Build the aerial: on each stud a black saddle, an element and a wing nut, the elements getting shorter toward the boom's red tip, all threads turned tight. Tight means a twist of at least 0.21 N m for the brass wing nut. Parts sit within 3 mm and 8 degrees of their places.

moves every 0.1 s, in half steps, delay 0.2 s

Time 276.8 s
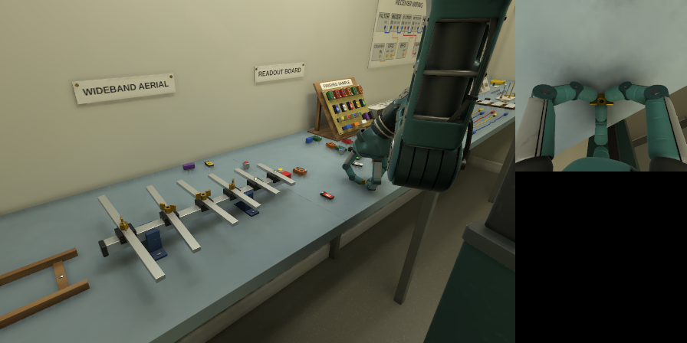C526 R573592419500600500586500449013t500485637i512507637m487507637e564543350

Rt500500499i497498498m503498498
R500502500t500501498i494496497m506496497
Rt500503497i491495496m509495495
Rt500504496i492496495m509495494
Rt500504497
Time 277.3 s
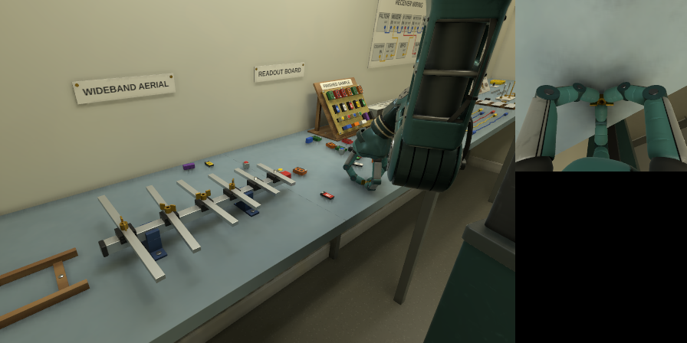C526 R573592419500600500586500449010t500488636i511506636m487508637e564543350

R499494502
R500486500m508496495
R500474500
R500466500m508496495
R500458500
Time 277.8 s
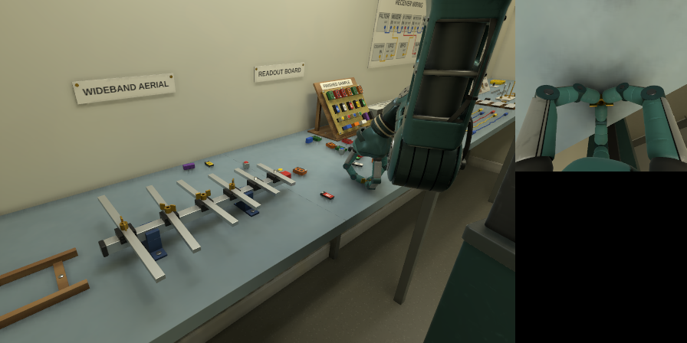C526 R573591419500600500586500449008t500489635i510506636m487507637e564543350

R500458500
R500472500
R500490500
hold
hold
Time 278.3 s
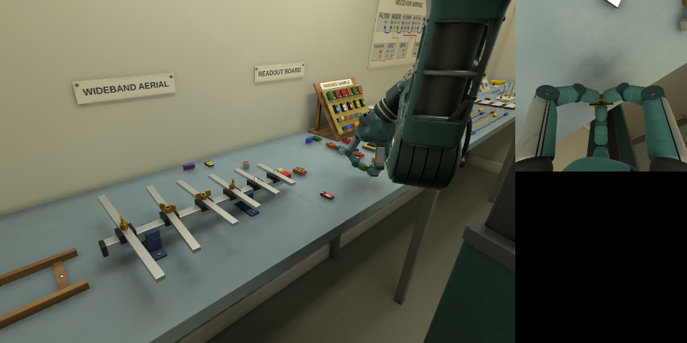C526 R573582419500600501586500449008t500489635i510506636m487507637e564543351

R486494496500496500500
R467488489500490500500
R444482483500480500500t500503499i493497496m509496495
R427478477500474500500i493497496
R410472471500468500500i493497495
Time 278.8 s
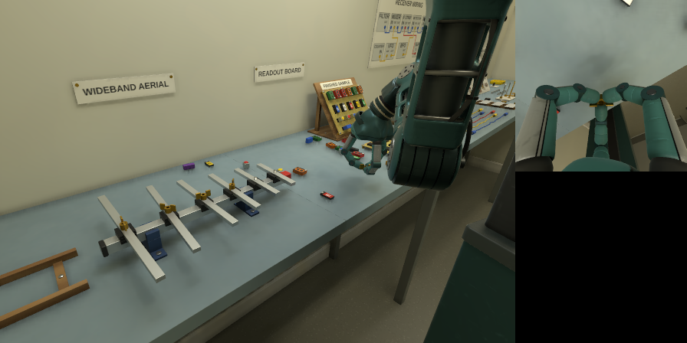C526 R569580418500600500588500453008t500489635i510506636m487507637e564543351

R401470467500466500500t500503498i492497495
R397470465499464502500i492497495
R397468465499464502500i493498495
R396470467499464502500i493498496
R393474468499464502500i493498496
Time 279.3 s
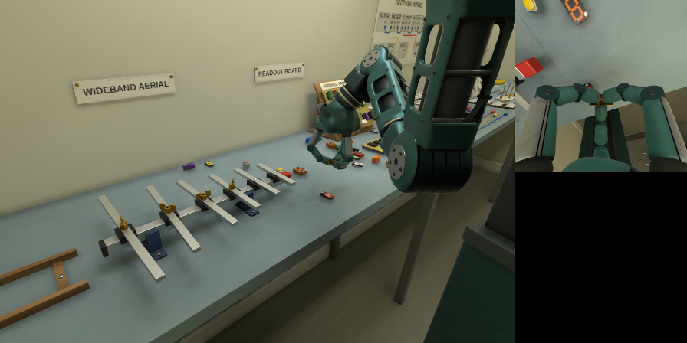C526 R544573410501600500598500481008t500489636i510506636m487507637e564543347

R390482467498462499500i493498496
R391490465500462496500i492498496
R391496465502462496500i492498496m509496494
R392500466502464496500i492498496
R411512472499470497500i492498495
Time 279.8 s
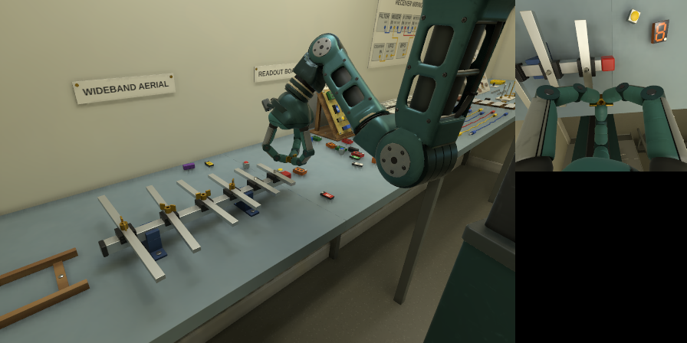C526 R520568402503600501599497511008t500489636i510506636m487507637e562543353

R434522480498478499500i492498495
R461528489500486500500i492498495
R484524497i492498495
R498514499i492498495
R500504500499500502500i492498496
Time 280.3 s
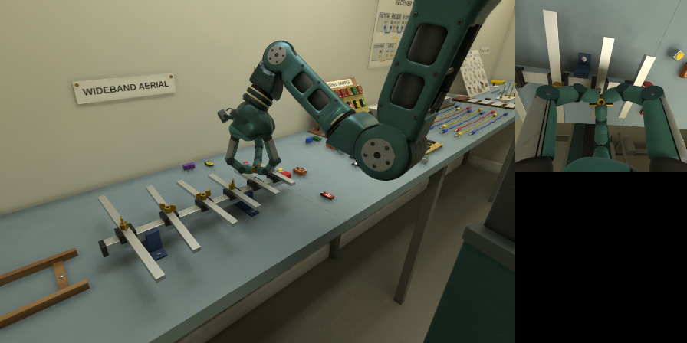C526 R499573396506600503593493535008t500489636i510506637m487507637e555542359

R500502500i492498496
Ri492498496
Ri492498495
R500500500499500502500i492498495
R500502500497500503500i492498495
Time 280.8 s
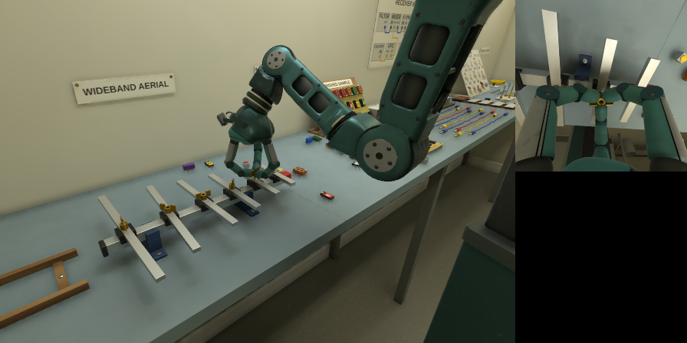C526 R499574396505600502594494535008t500489636i510506637m487507637e556542358

R498506499i492498495m509495494
R498508499i492498495
R500508500i492498495
R500506500500506500500i492499495
R500504500500532500500i493499496
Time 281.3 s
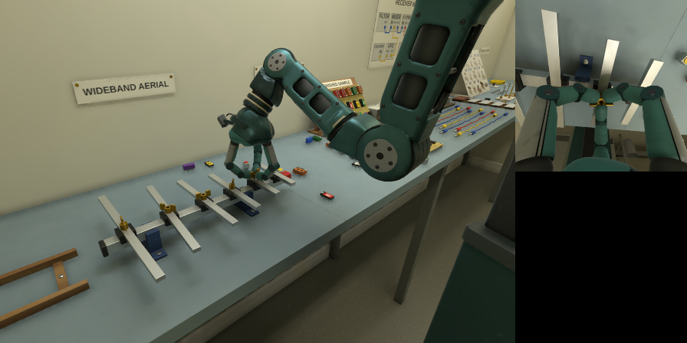C526 R499575396504600501594496535008t500489636i510506636m487507637e556542358

R500504500500562500500i493499496
R499500502500580500500i492499496
R501500503500578500500i492499496
R499500502502550501500i492499496
Rt500502499i492499496
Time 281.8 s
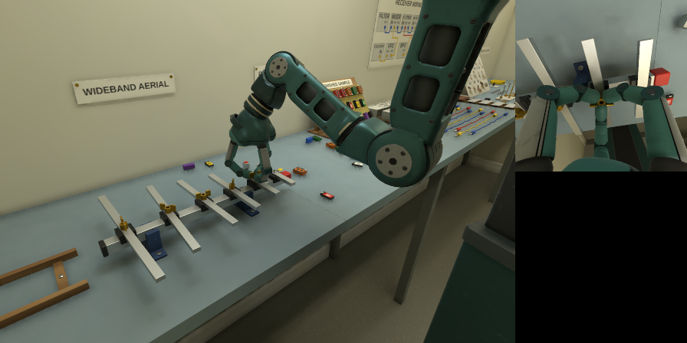C526 R499576396504600499600496491008t500489635i510506636m487507637e559543355

Ri492499496
Ri492499496
Rt500501499i494499497m507496495
Ri498500499m503499499
Rt500499500i501500500m499500500
hold
Rt500498500i501501500m499501500
Rt500497500i502501500m498501500
Rt500494500i506504499m496503499
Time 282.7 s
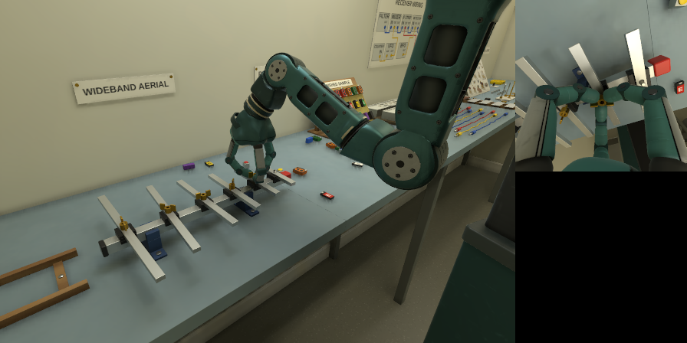C526 R499575396504600499597496477011t500488636i511506637m486508637e561543353

Rt500489501i511507500m491505499
Rt500489501i510506500
Rm496502500
hold
hold
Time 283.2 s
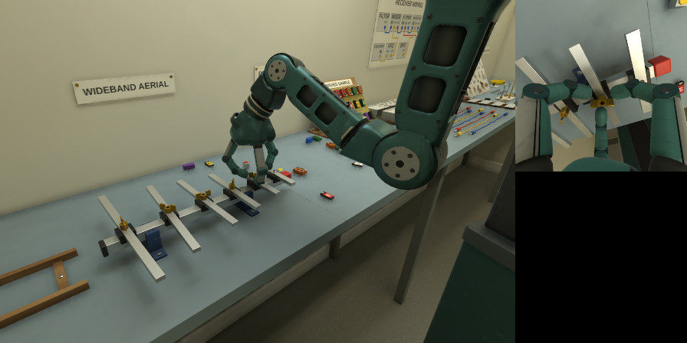C526 R499576396504600499597496477031t500477637i520512636m478513637e561543353

R497500501
R479494502500500504500
R466488502503500508500
R485490491
R515496476
R535500468
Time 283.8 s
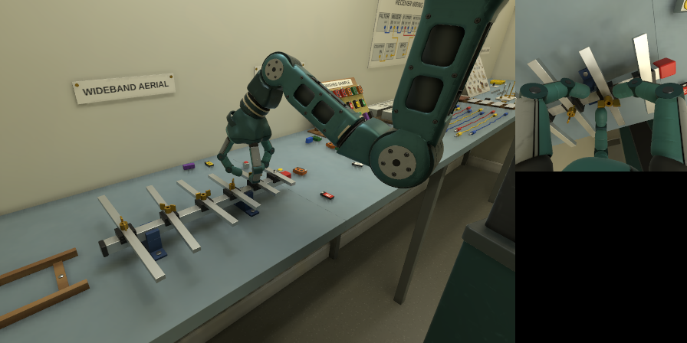C526 R495574396501600500597499477036t500474637i523513637m477513637e559543354

R535500472
R528502497
R518500528i498499500
R512500545
R507500547i499500500
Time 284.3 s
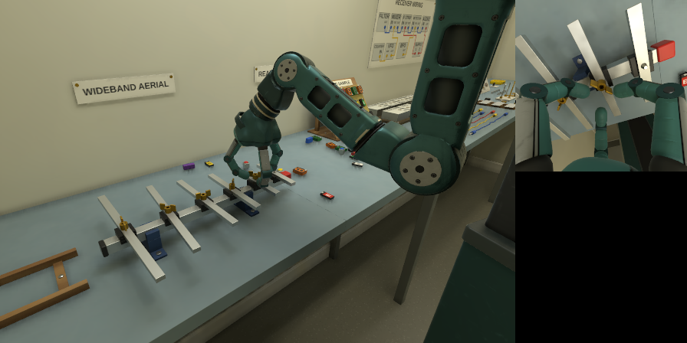C526 R501574391500600500597500477036t500474637i524514637m477513637e565543349

R487500527
R468500503t500501499
R456500486
R457500482
R481500478
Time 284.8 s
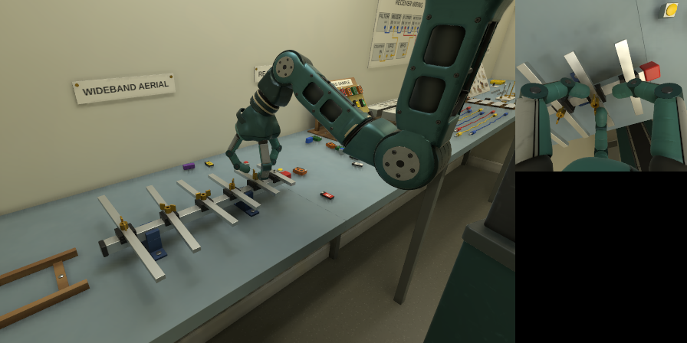C526 R501574399500600500597500477036t500474637i523513637m477513637e561543353

R511500472
R533500467
R538500471
R532500497
R519500526
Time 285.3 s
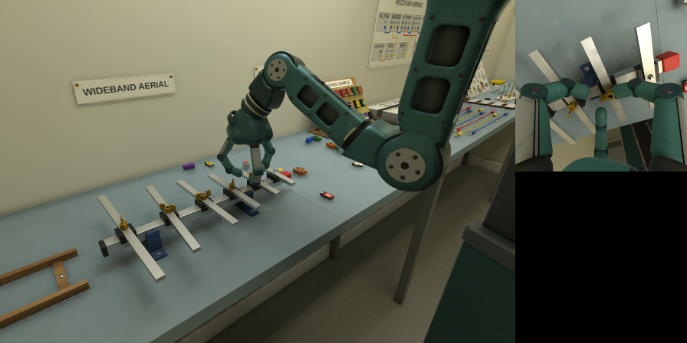C526 R498574393500600501597500477036t500474636i523513637m477513637e563543351

R510500544
R505502546
R487502527
R470500504
R458498487
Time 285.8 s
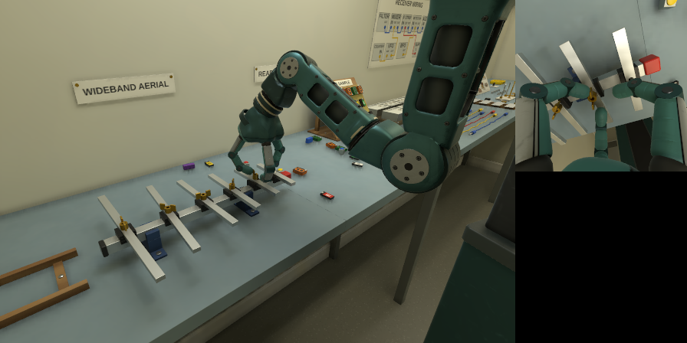C526 R502574398500600500597500477036t500473636i523513637m477513637e563543351

R457498482
R480500477
R511500472
R533500467
R538500471
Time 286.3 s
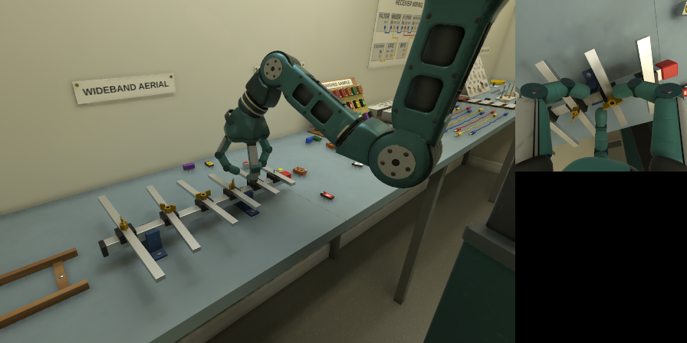C526 R495574396500600500597500477036t500474636i523513637m477513637e559543354

R532500497
R519500526
R510500544
R505502546
R487502527
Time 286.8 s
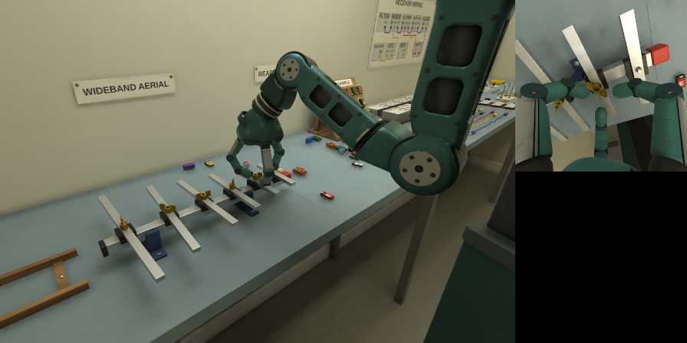C526 R502574392500600500597500477036t500474636i523513637m477513637e565543350

R470500504
R458498487
R457498482
R480500477
R511500472
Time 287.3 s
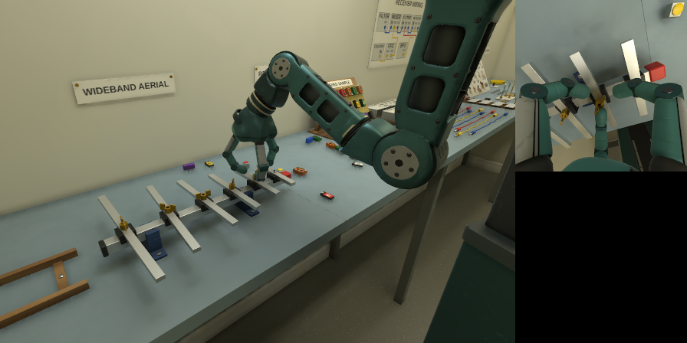C526 R499574398501600500597499477036t500474636i523513637m477513637e560543354

R535500468
R538500471
R530500496
R519500526
R510500544
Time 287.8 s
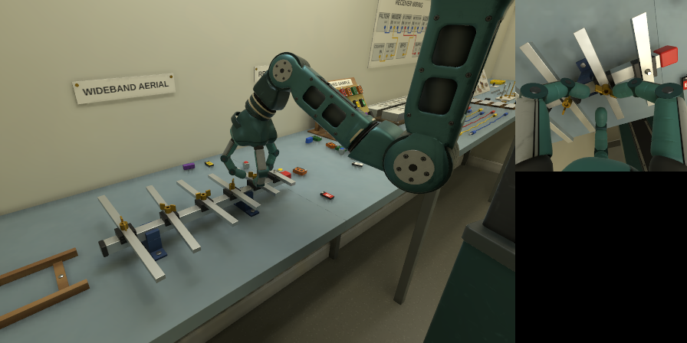C526 R499574392500600500597500477036t500474636i523513637m477513637e565543350

R505502546
R488502530
R470500504
R456498486
R456498482
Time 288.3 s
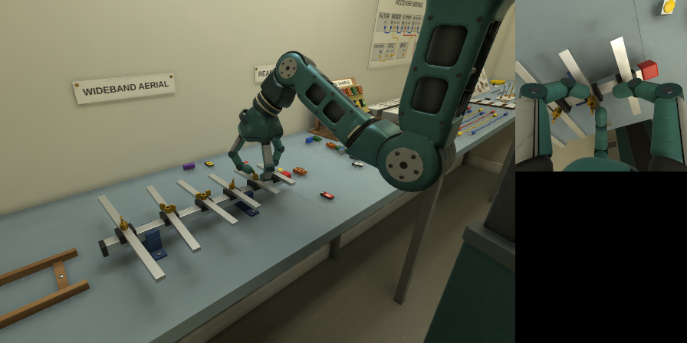C526 R502575399500600500597500477036t500474636i523513637m477513637e562543352

R480500477
R513500473
R535500468
R538500471
R531502495
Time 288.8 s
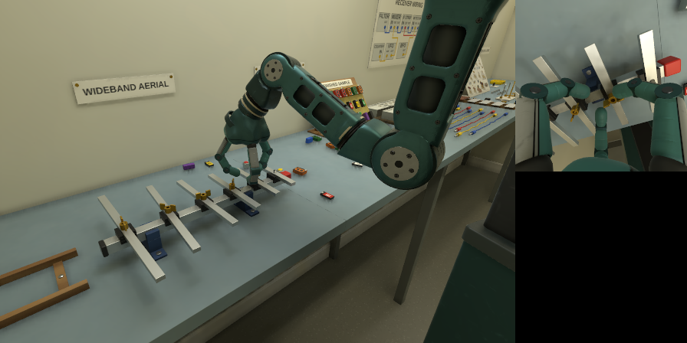C526 R496575394500600500597500477036t500474636i523513637m477513637e561543353

R519500526
R510500544
R509500548
R506500534
hold
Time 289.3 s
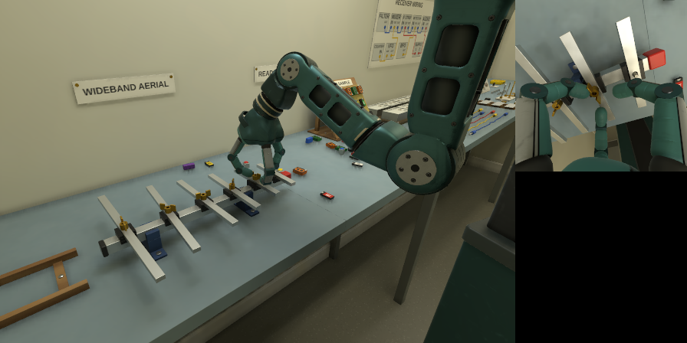C526 R502574395500600500597500477036t500474636i523513637m477513637e564543350

R502500501
hold
R496500498
R480500495
R463500489
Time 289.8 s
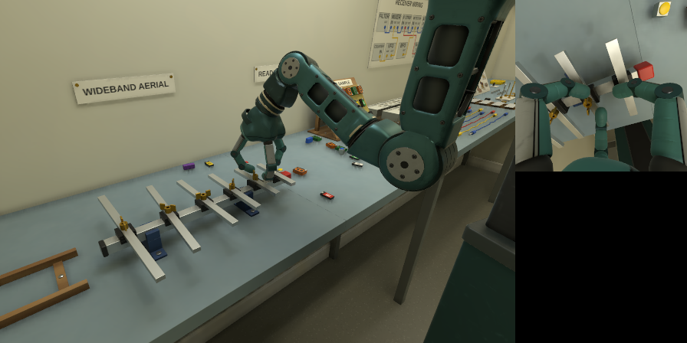C526 R504575399500600500597500477036t500474636i523513637m477513637e562543352

R455500488
R458500485
R481500478
R513500471
R533500467
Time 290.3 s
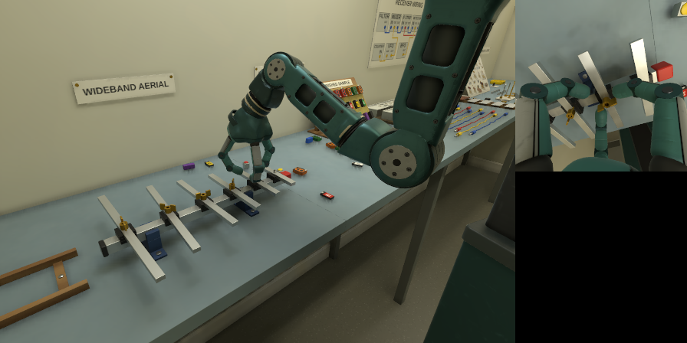C526 R497575397500600500597500477036t500474636i523513637m477514637e559543354

R538500471
R530500496
R519500526
R510500544
R505502546
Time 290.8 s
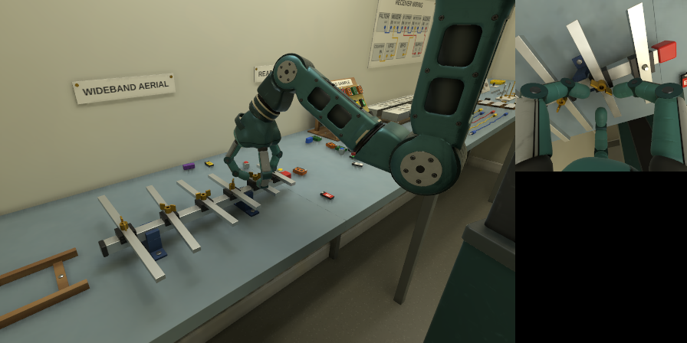C526 R501575391500600500597500477036t500474636i523513637m477513637e565543349

R487500527
R470500504
R458498487
R457498482
R480500477
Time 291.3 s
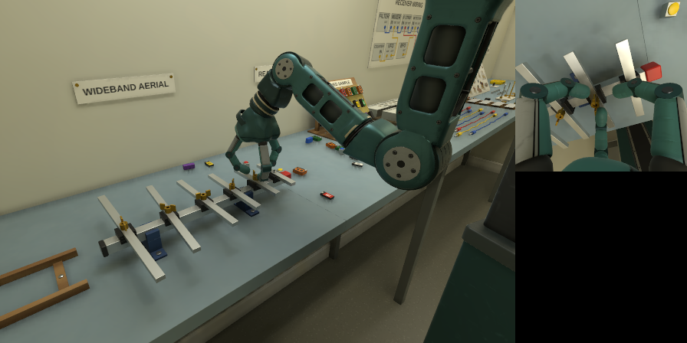C526 R500575399501600500597499477036t500474636i523513637m477513637e561543353

R511502472
R535502468
R539500472
R530500496
R517500525
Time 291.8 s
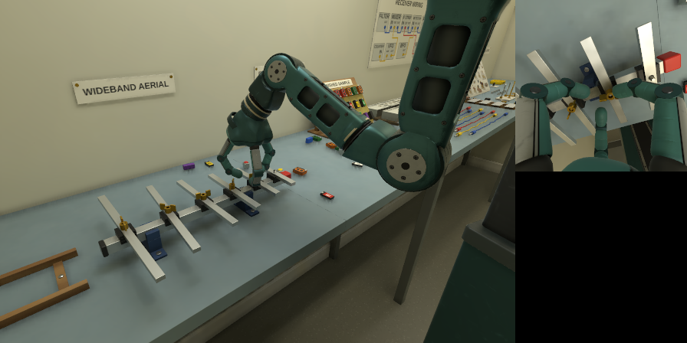C526 R498575393500600500597500477036t500474636i523513637m477513637e563543351

R510500544
R505502546
R487500527
R470500504
R458498487
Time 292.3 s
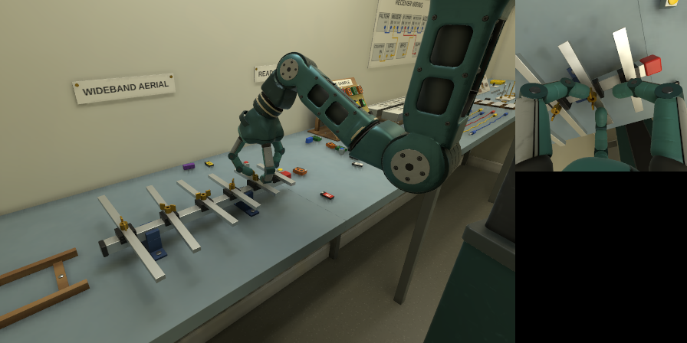C526 R503575396500600500597500477036t500474636i523513637m477513637e563543351

R457498482
R480500477
R511502472
R535500468
R539498472
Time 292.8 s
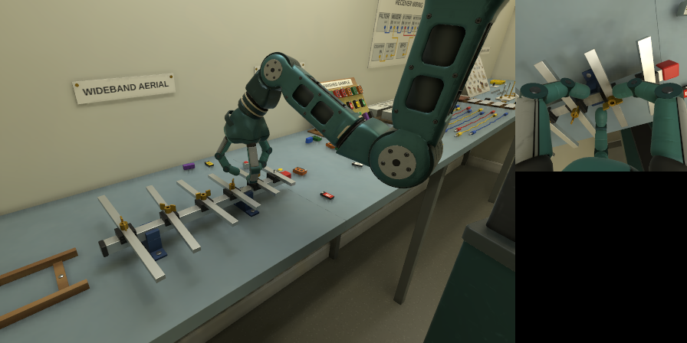C526 R495575396500600500597500477036t500474636i523513637m477513637e559543354

R530500496
R517500525
R510502544
R505502546
R489500528
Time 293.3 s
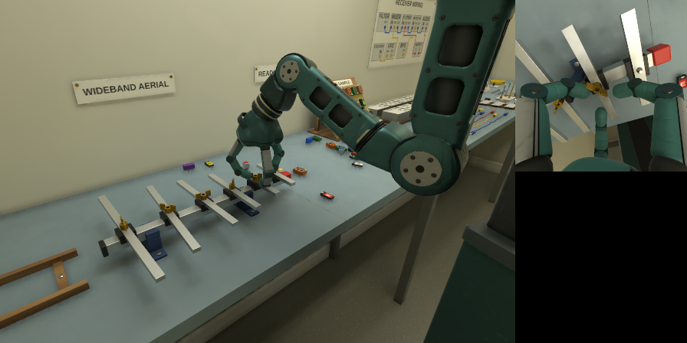C526 R502575393500600500597500477036t500474636i523513637m477513637e565543350

R470500504
R458498487
R456498482
R477500478
R506500477
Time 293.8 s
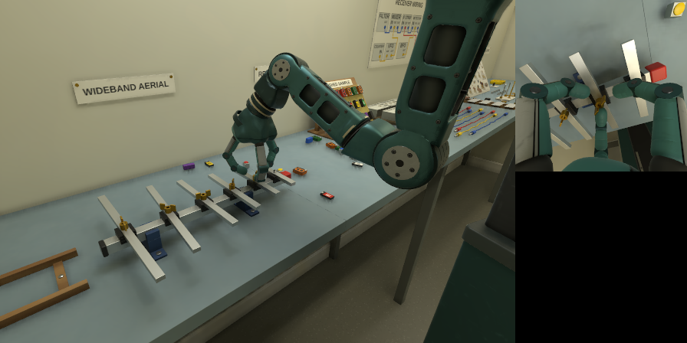C526 R498575398501600500597499477036t500474636i523513637m477513637e560543354

R523500480
R518498484
R512500488
hold
hold
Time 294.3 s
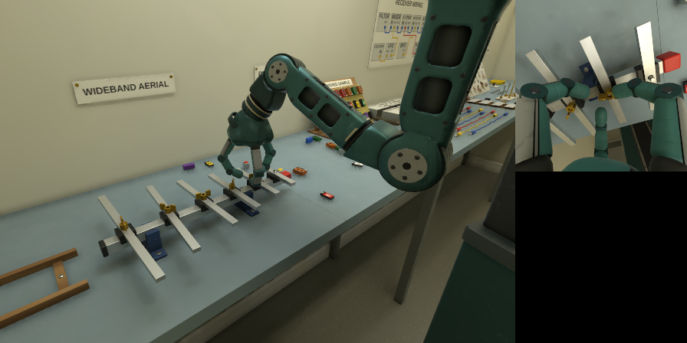C526 R497575393500600500597500477036t500474636i523513637m477513637e562543352

Ri499500499
R503502497
R499500502
R495496506
R495484506i499499499
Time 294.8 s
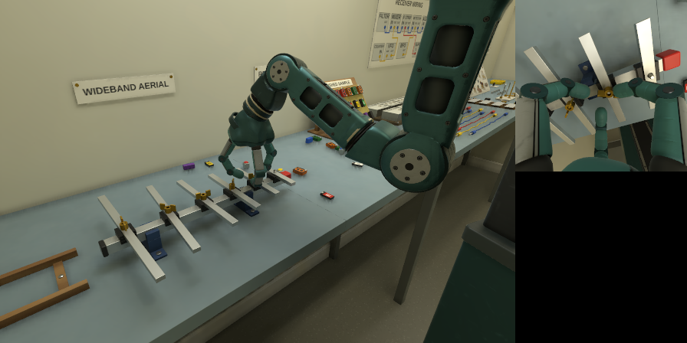C526 R497575393500600500597500477036t500474636i524514637m477513637e563543351

R500472504500502500500t500502501i497498500m503498500
R519470511500508500500t500501500i498499500m502499499
R540474523500514500500t500503498i496498498m505497497
R566484537500522500500t500500499i499500500m501500500
R586492548500530500500t500501499i498499499m503499499
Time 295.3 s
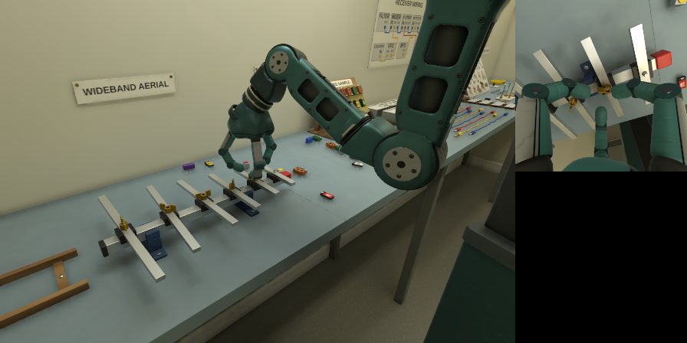C526 R498570394500600500597500475032t500475637i521512636m479512637e561543353

R595498553500534500500t500500501i500500501m499500501
R593502552501532498500i499499500m501499500
R592504554501532498500t500503499i496498498m504498498
R592508554501532498500t500501501i500500501m499500501
R593512552501532498500
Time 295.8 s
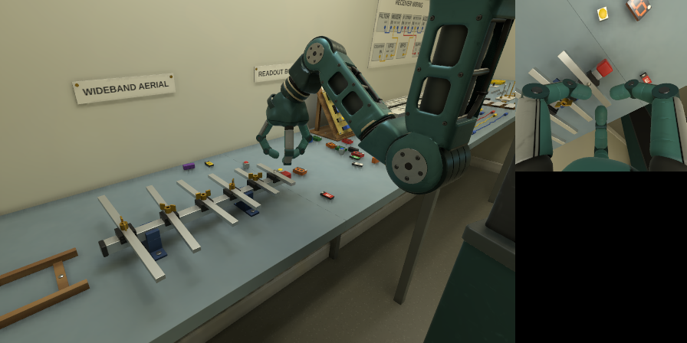C526 R519568406499600500587500452029t500476636i519511636m481511636e565543349

R593516552501532498500
R594518554501534498500
R592518554501532498500
R592518554501532498500
R592518554501532498500
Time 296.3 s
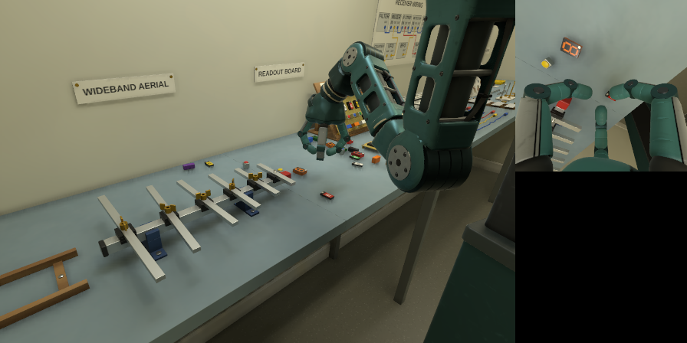C526 R541571418499600500572500430028t500477637i519511636m481511636e564543348

R592518554501532498500
R593518552501532498500
R593518552501532498500
R593516552501532498500
R592516554501532498500
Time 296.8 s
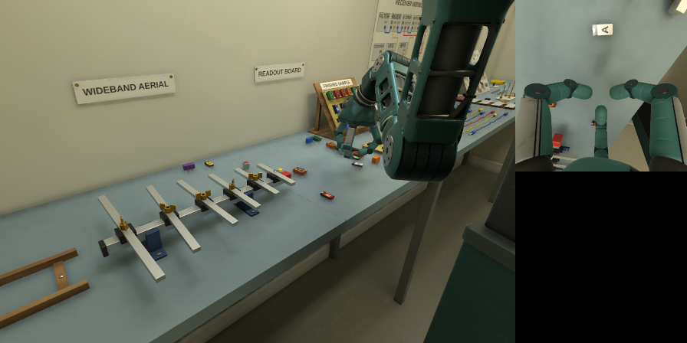C526 R565576431499600500549500413028t500477637i519511637m480511637e565542357

R589516550501532498500
R578516545501528498500
R566512537501524498500
R549508527501518498500
R532506517501512498500
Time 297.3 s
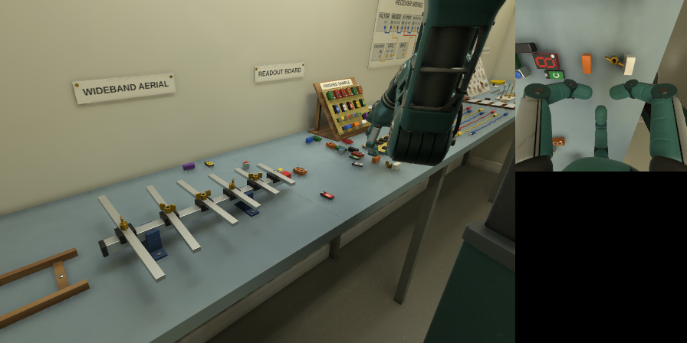C526 R590580446499600500520500402028t500477637i519511637m480511637e571540369

R515502509
hold
hold
R498500499
R501502498t500498500i503502500m498501500
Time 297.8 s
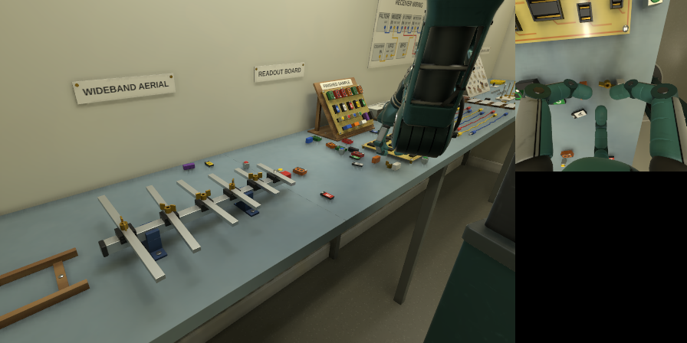C526 R598582450500600500510500401028t500477637i519511637m480511637e574539374

R507504499500498500500t500495500i505503500m495503500
R514508498500496500500
R516514499500496500500
R513522500500496500500
R506532501
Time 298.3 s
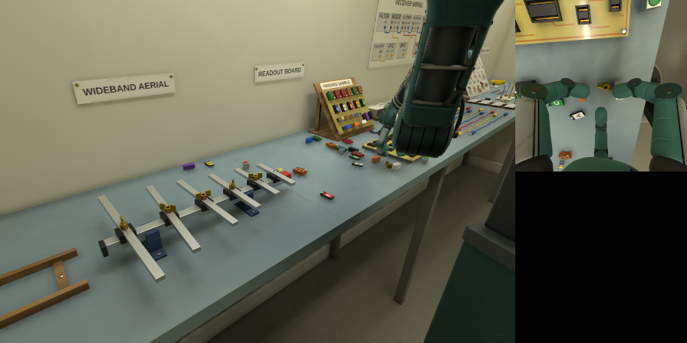C526 R599583450500600500512500401037t500473637i523513637m477513637e575539374

R502538501
R498534499
R500522500
R500512500
R500508500
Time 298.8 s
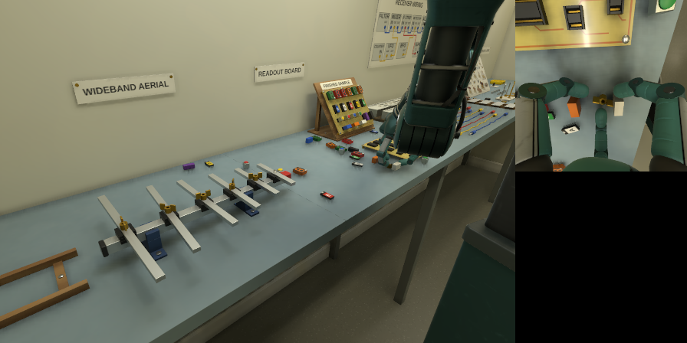C526 R601590450500600500513500401039t500472637i524514637m476514637e575539373

hold
hold
Rt500504500i497498500m503499500
Rt500506500i495497500m504497500
Rt500506500
Ri495497500m504497500
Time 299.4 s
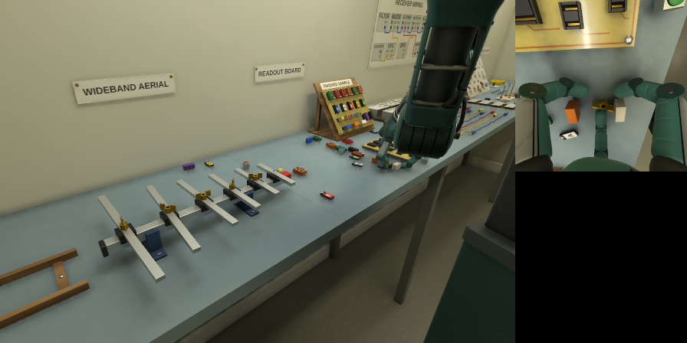C526 R601592450500600500513500401038t500473637i524514637m476514637e575539373

Rt500502500i495497500m504497500
Rt500503500i495497500m504497500
Rt500503500i495497500m505497500
Rt500504500i495497500m505497500
Rt500504500i495497500m505497500
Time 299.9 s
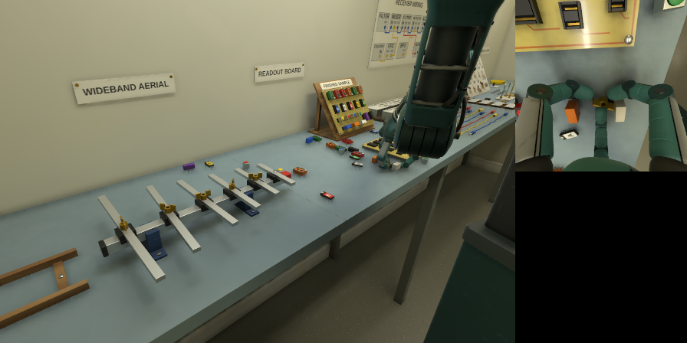C526 R601592450500600500513500401022t500480637i516509637m482510637e575539373

Rt500499500i495497500m500500499
Rt500500499i499499499m502499499
Rt500503498i497498497m505497497
Rt500505497i495497495m508496495
Ri495497496m506497496
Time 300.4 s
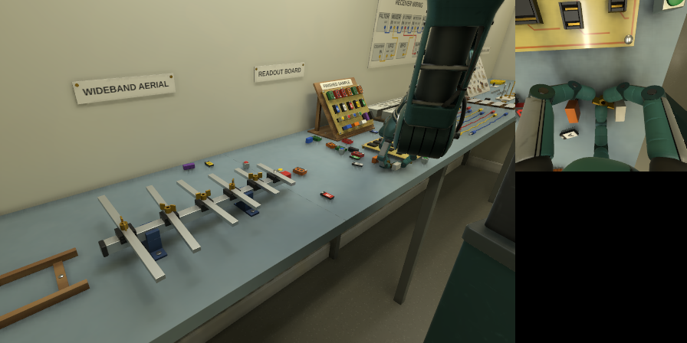C526 R601592450500600500513500401015t500482637i511506637m485509637e575539373

Rt500503498
R501492498
R501484498
R500474500
R500468500
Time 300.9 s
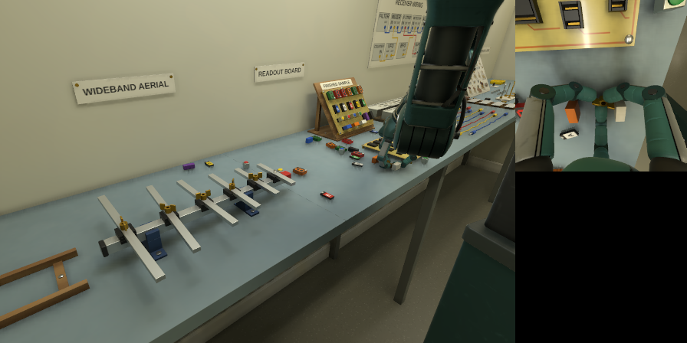C526 R601592450500600500513500401013t500484636i511506636m486508636e575539373

R500458500
R500456500
R500470500
hold
hold
